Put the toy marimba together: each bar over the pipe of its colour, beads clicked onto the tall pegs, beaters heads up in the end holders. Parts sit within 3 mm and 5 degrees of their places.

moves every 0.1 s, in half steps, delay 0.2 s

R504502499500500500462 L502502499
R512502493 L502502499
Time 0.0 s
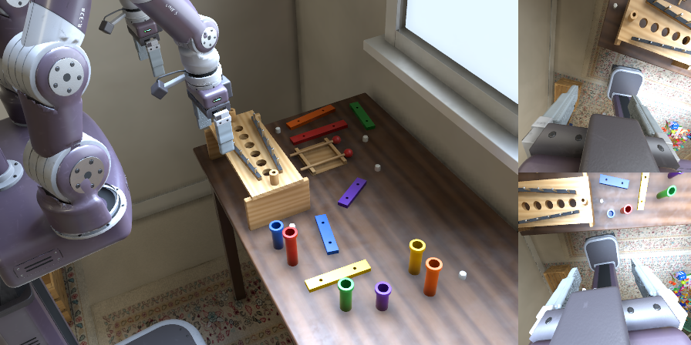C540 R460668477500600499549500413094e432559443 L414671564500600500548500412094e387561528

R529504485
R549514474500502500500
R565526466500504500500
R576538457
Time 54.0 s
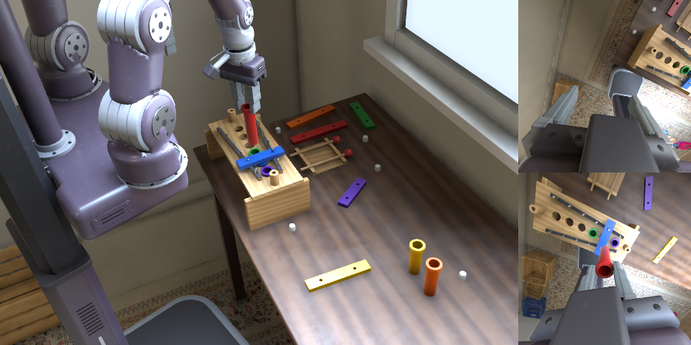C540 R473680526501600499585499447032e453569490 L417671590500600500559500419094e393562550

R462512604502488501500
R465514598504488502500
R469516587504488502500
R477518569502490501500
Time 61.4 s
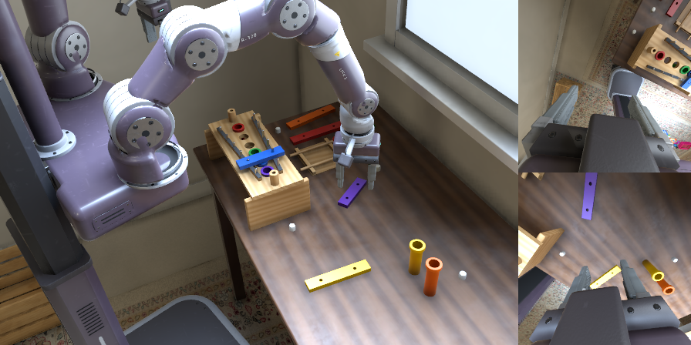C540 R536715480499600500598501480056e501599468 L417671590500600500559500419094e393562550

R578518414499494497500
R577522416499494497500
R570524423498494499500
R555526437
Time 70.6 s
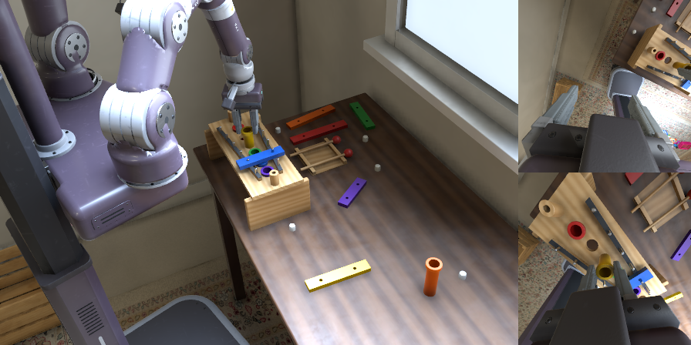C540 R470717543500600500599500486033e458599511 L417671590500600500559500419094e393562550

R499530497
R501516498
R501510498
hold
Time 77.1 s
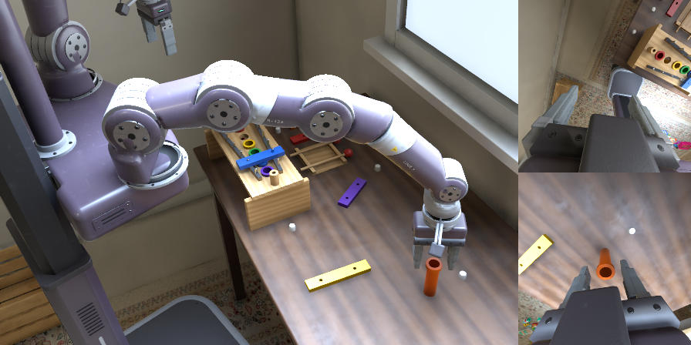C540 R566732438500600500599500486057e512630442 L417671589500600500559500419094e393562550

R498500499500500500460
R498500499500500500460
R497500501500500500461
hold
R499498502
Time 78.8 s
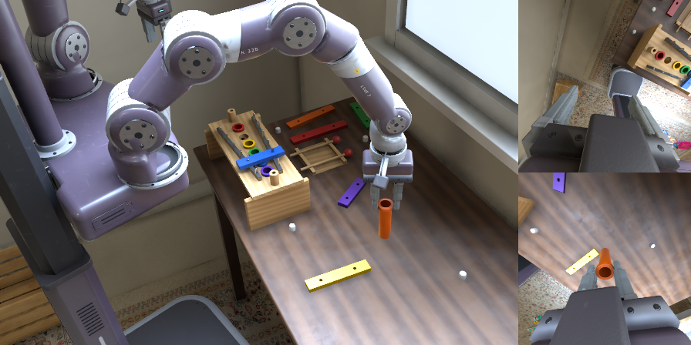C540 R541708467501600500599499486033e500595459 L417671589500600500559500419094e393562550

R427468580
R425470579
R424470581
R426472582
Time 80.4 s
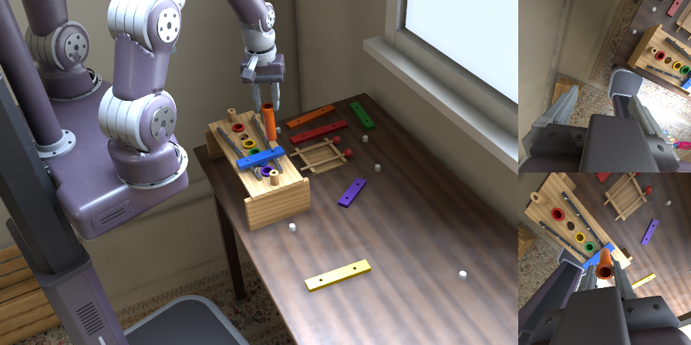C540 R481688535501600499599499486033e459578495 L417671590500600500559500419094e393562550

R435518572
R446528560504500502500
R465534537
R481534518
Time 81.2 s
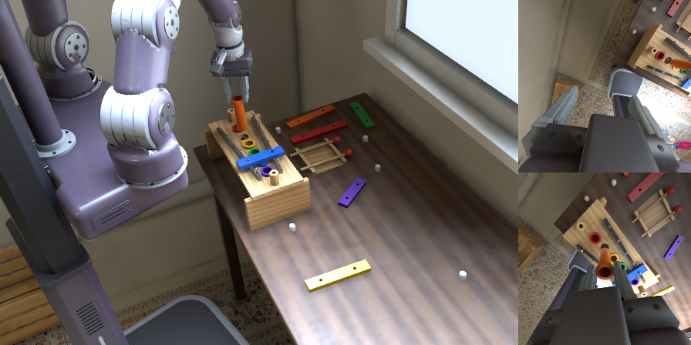C540 R466696553500600500599500486033e452588507 L417671590500600500559500419094e393562550

hold
R501504498
hold
hold
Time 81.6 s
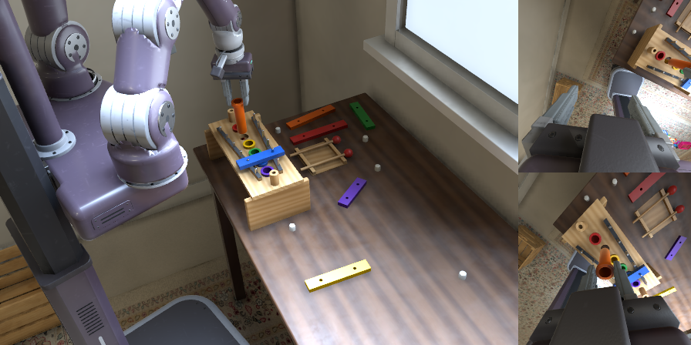C540 R466698553500600500599500486033e452589508 L416671590500600500559500419094e393562550

R499502497
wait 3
R502500496
R502500494
hold
hold
R499502497
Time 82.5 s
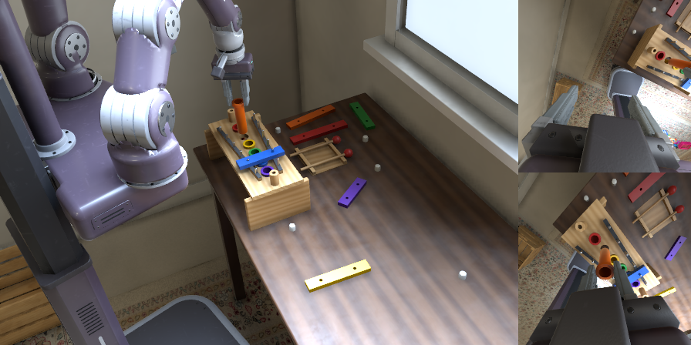C540 R466698553500600500599500486033e452589508 L416671590500600500559500419094e393562550

hold
R499508497
R500518500
R500522500
R500516500
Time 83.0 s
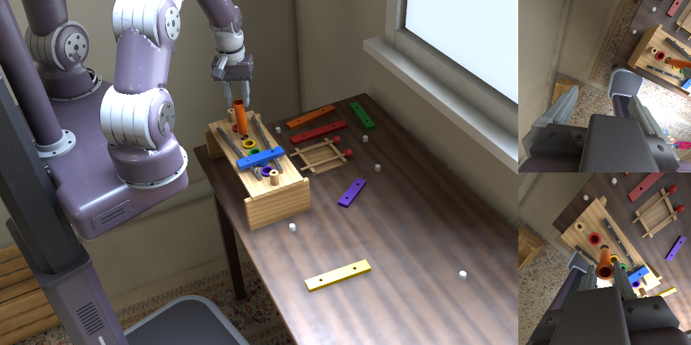C540 R466700553500600500599500486033e452590508 L416671590500600500559500419094e393562550

R499514497
R499512497
R499518497
R501526498
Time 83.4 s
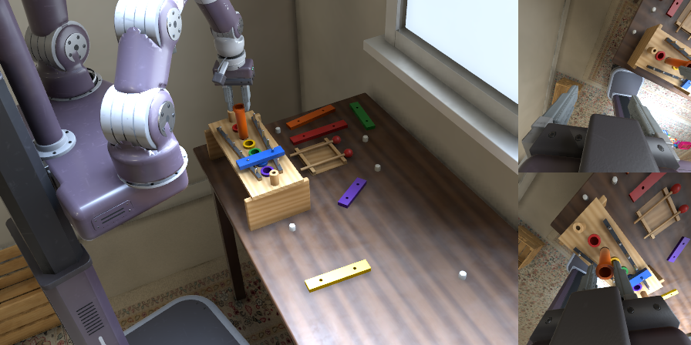C540 R466703553500600500599500486033e453592510 L416671590500600500559500419094e393562550

R502542496
R502558496
R499568497
R499572497
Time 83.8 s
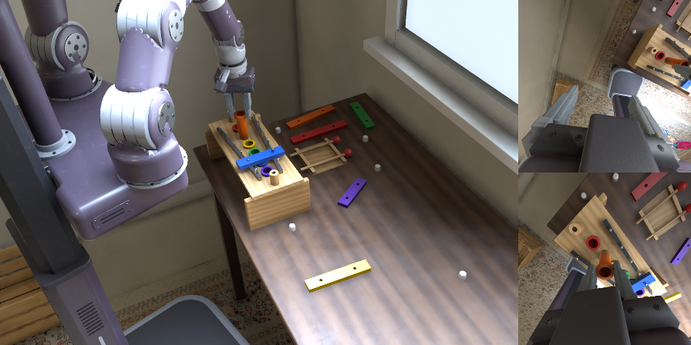C540 R466711553500600500599500486033e454598512 L416671590500600500559500419094e393562550

R499562497
R501542498
R501522498
R500512496
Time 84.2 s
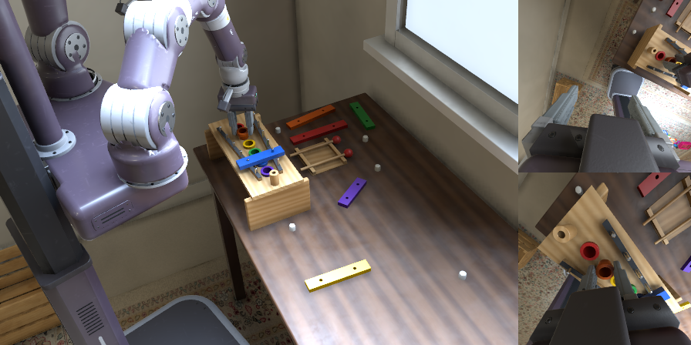C540 R466723553500600500599500486033e454608516 L417671590500600500559500419094e393562550

R499506497
R499504497
hold
hold
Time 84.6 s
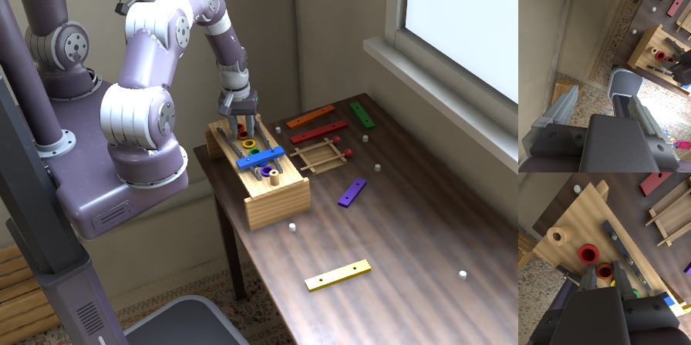C540 R466725553500600500599500486033e455609516 L416671590500600500559500419094e393562550

R499502497500500500511
hold
hold
R501500498
R501498498
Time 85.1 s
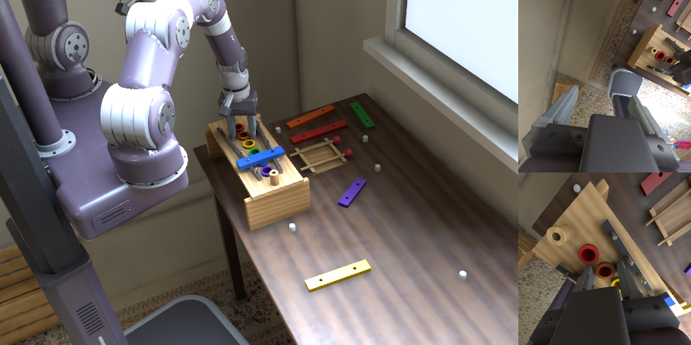C540 R466725553500600500599500486044e454609516 L416671590500600500559500419094e393562550

R501488498
R499474497
R499456497
R504446495
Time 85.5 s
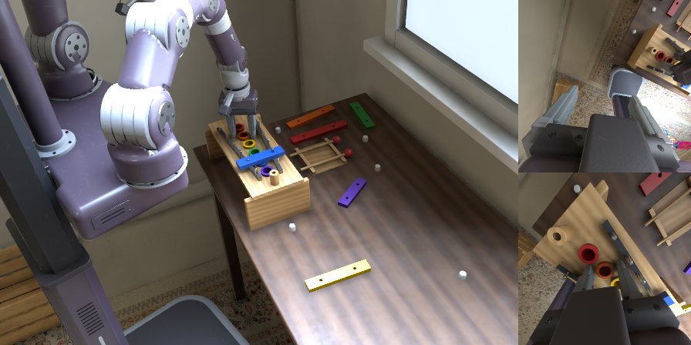C540 R466723553500600500599500486044e454607515 L417671590500600500559500419094e393562550

R523444486500504500500
R548452475500510500500
R573472461499514502500
R594494453499516502500
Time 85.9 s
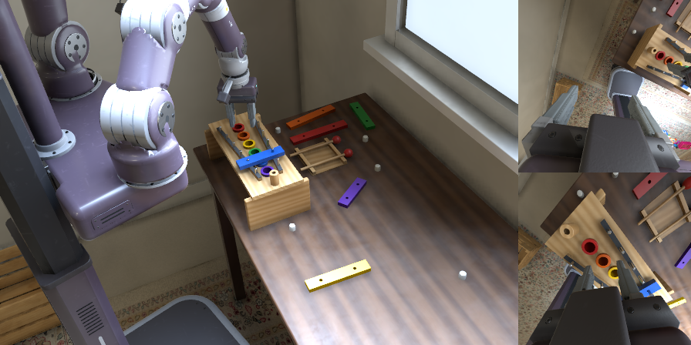C540 R469712551500600500599500485044e457598511 L416671590500600500559500419094e393562550

R604510449500516500500
R604520449499518497500
R602528450499518497500
R600534449499518497500
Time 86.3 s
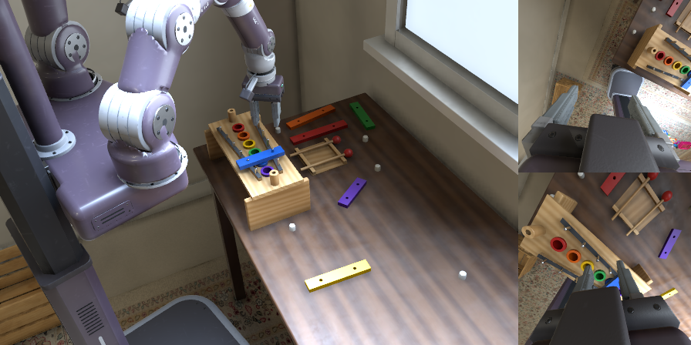C540 R488711542499600500596501473044e470598505 L417671590500600500559500419094e393562550

R600540449501516498500
R599544451501516498500
R597552452498518499500
R591558454499518497500
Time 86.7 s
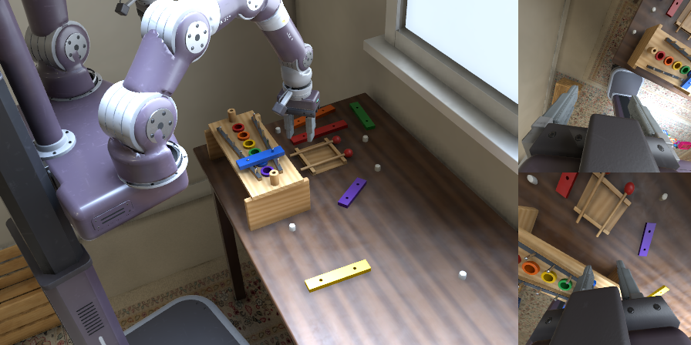C540 R509718532499600500592501461044e483606499 L416671590500600500559500419094e393562550

R585570458501518498500
R577576461501516498500
R558576470501514498500
R536566481499512497500
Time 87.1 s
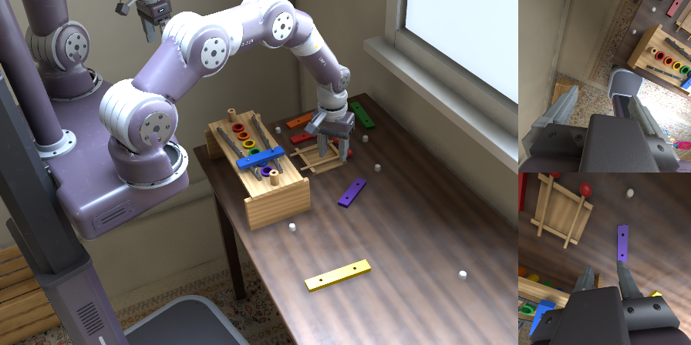C540 R527730523499600500586501450044e494622494 L417671590500600500559500419094e393562550

R517550490499508497500
R506534496501504498500
R502518501
R500510500501502498500
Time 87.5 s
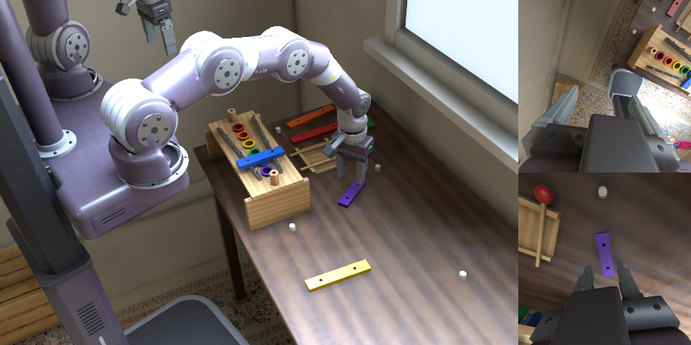C540 R534742519499600500583501444044e497634492 L417671590500600500559500419094e393562550

hold
hold
hold
hold
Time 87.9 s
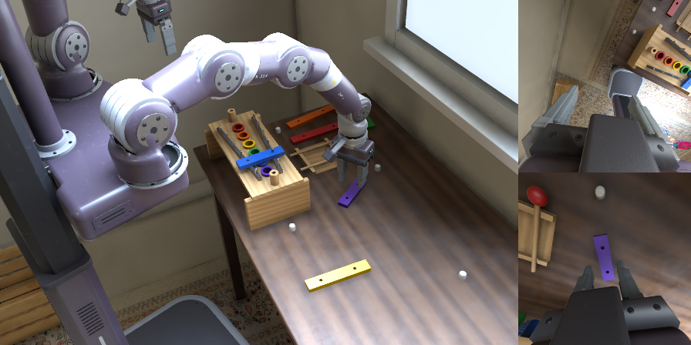C540 R534744519500600500582500443044e496635492 L417671590500600500559500419094e393562550

hold
R498502499
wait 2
R498500499
hold
R498504499500500500504
R500514500
R501528498
R501538498
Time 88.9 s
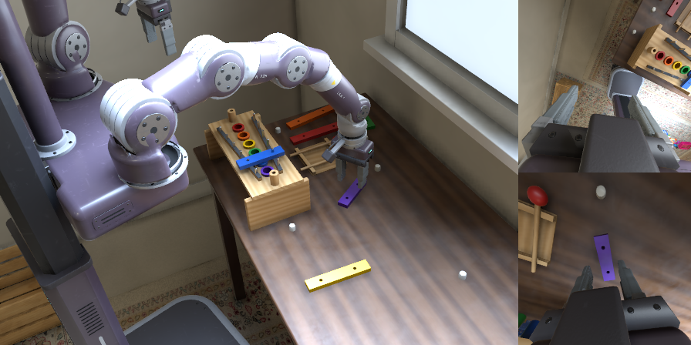C540 R534744520500600500582500443048e496636492 L417671590500600500559500419094e393562550

R503540499
R501536498
R499526497
R498514499
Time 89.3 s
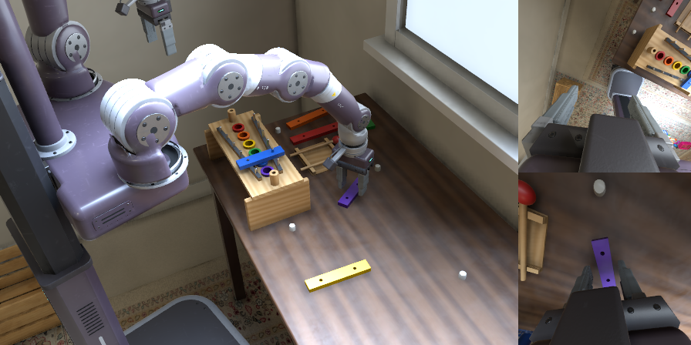C540 R535752519500600500582500443048e496645491 L417671590500600500559500419094e393562550

R500508500
hold
hold
hold
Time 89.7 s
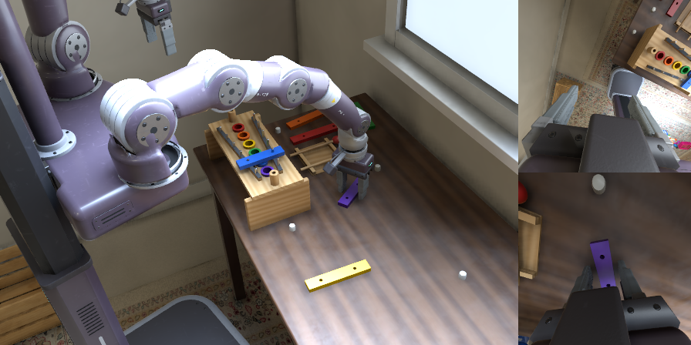C540 R535754519500600500582500443048e496647491 L417671590500600500559500419094e393562550

R498500499500500500460
R498500499500500500460
R499502497500500500466
hold
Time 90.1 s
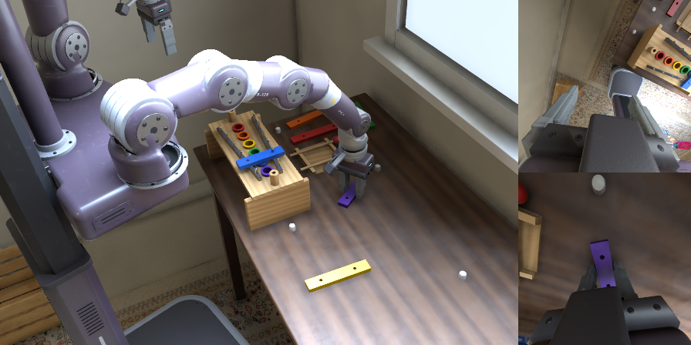C540 R535754519500600500582500443027e496647491 L417671590500600500559500419094e393562550

R499492497
R498474499500502500500
R496448498500508500500
R490428498500514500500
R480414496500518500500
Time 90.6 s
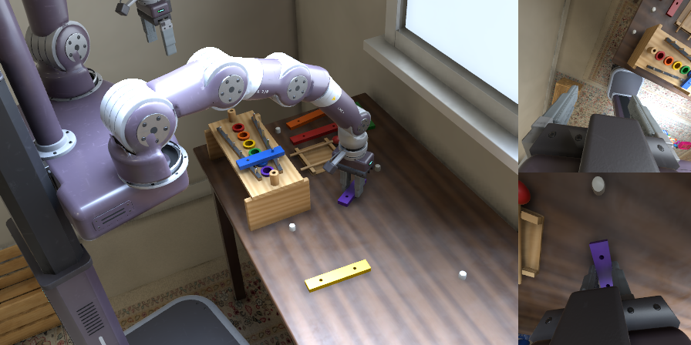C540 R535751519500600500581500442027e496640492 L417671590500600500559500419094e393562550

R469408496500520500500
R455408494499522502500
R441416490499522502500
R430424490499522502500
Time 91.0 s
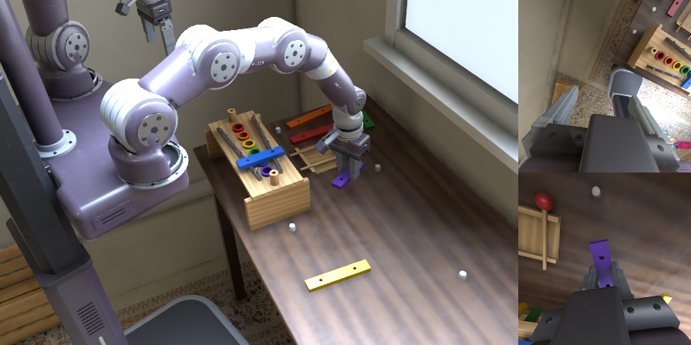C540 R530732519501600501573500432027e494618492 L417671590500600500559500419094e393562550

R420432488499522502500e462406503 Le499500497
R412442487498522504500
R408454487498522504500
R403464487499522502500
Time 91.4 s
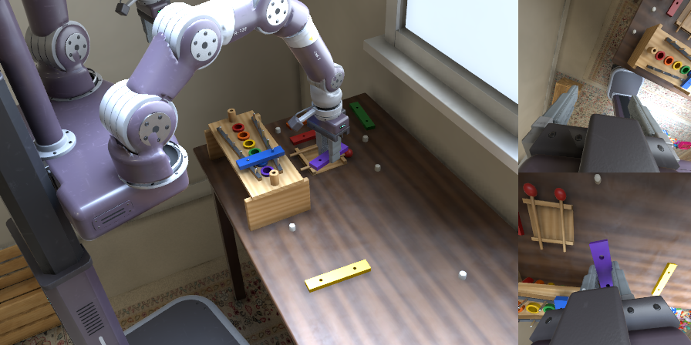C540 R516717517501600500561500421027e485599492 L417671590500600500559500419094e393562550

R400472486501522503500
R401482486501520503500
R411490488499518502500
R429498489499516502500
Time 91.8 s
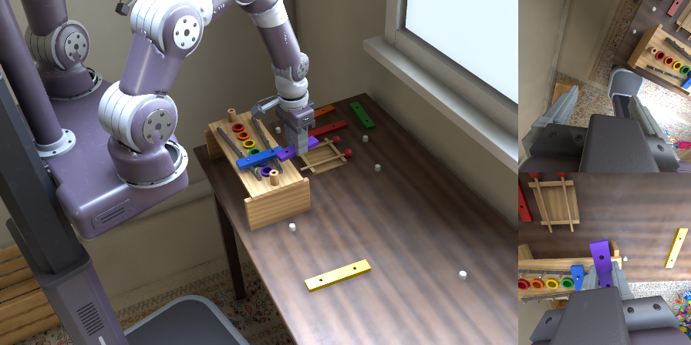C540 R496709515501600501548500412027e474588493 L417671590500600500559500419094e393562550

R447506493499512502500
R467514495
R486518496502502501500
R496516498
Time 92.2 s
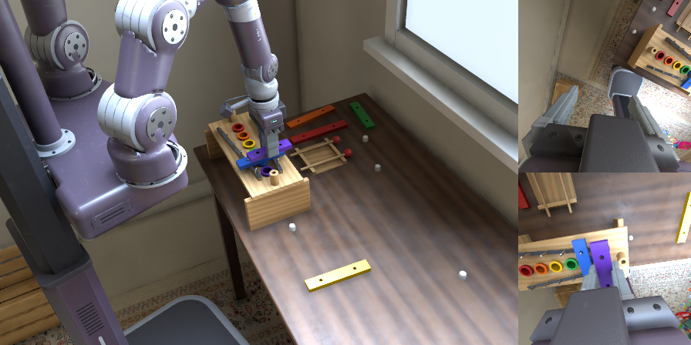C540 R482709513500600500539500408027e468586495 L416671590500600500559500419094e393562550

R500512500
R499508497500500500500
R499506497
hold
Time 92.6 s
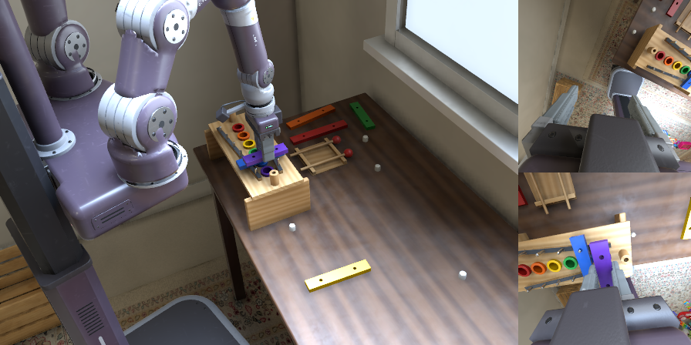C540 R482712513500600500538500408027e469588496 L417671590500600500559500419094e393562550

hold
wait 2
R500510500 Le494506489
R499518502500502500500
R499518502
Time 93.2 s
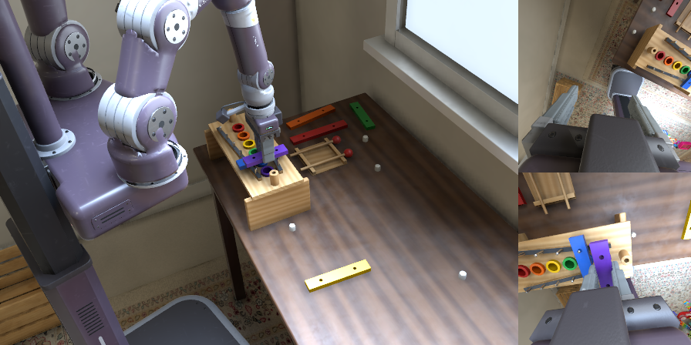C540 R482712513500600500538500408027e469589496 L417671590500600500559500419094e393562549

R500512500
R501514498
R501514498
R499516497
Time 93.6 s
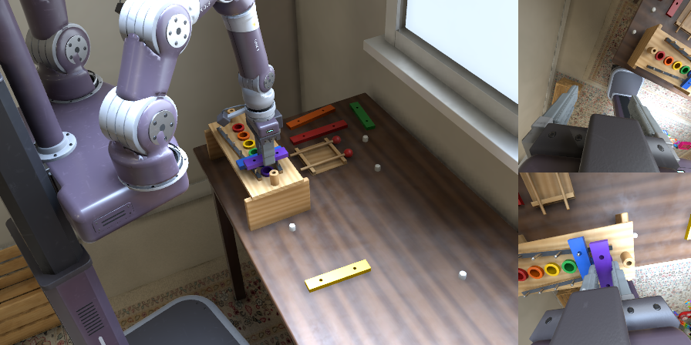C540 R482715514500600500538500407027e470592497 L417671590500600500559500419094e393563549

R499516497
R499518497
R499520497
R498518499
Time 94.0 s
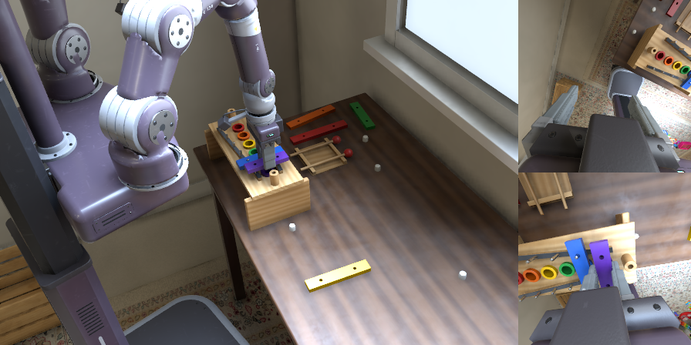C540 R482718514500600500538500407027e470595498 L417671590500600500559500419094e393563549

R500512500
R499508497
R499504497
hold
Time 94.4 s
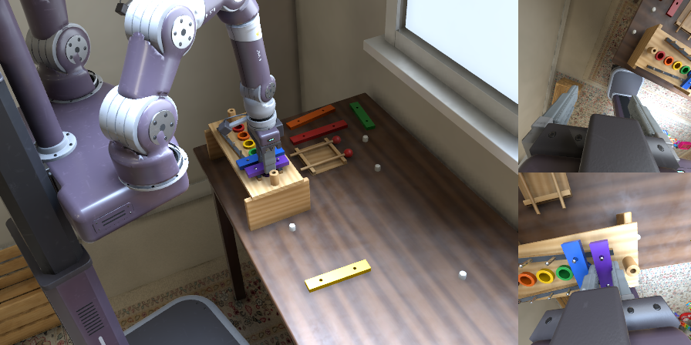C540 R482721514500600500538500407027e471597499 L417671590500600500559500419094e393563549

hold
R501500498500500500510
R501500498500500500504
hold
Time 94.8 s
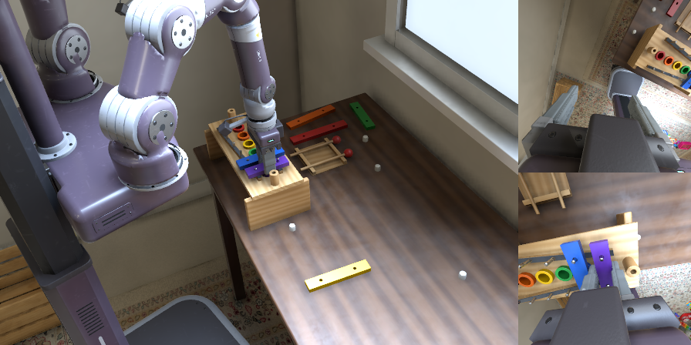C540 R482721514500600500538500407037e471597499 L417671590500600500559500419094e393563549

R498502499
R498498499
R499490497
R499476497
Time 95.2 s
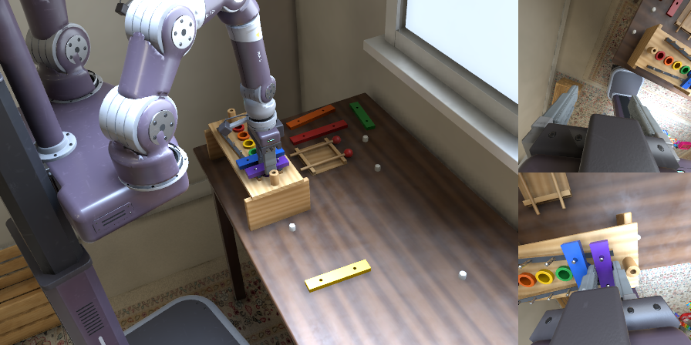C540 R482721514500600500537500407031e471597499 L417671590500600500559500419094e393563549

R499466497
R505460487
R516460468
R531474443
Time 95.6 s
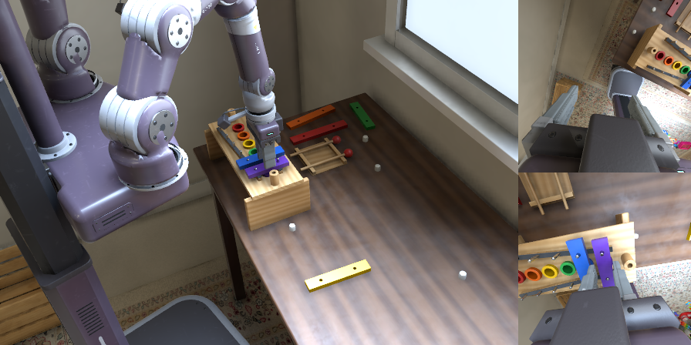C540 R482714513500600500538500407031e470591496 L416671590500600500559500419094e393563549

R544496423500502500500
R548518412
R550530408498502499500
R550536408498504499500
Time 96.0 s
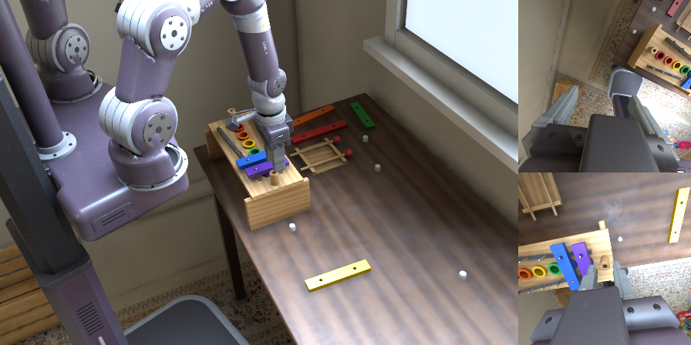C540 R490712499499600501537501407031e477588486 L417671590500600500559500419094e393563549

R549538410
R548542412
R548546412499502497500
R548550414
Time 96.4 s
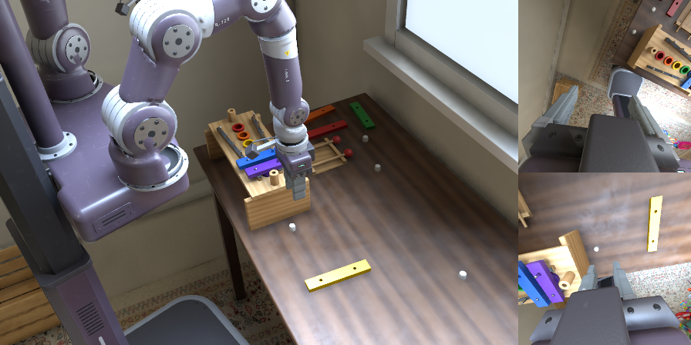C540 R500719481499600500535501406031e488594475 L417671590500600500559500419094e393563549

R547554416500502500500
R545556419500502500500
R545560419501504498500
R539560430
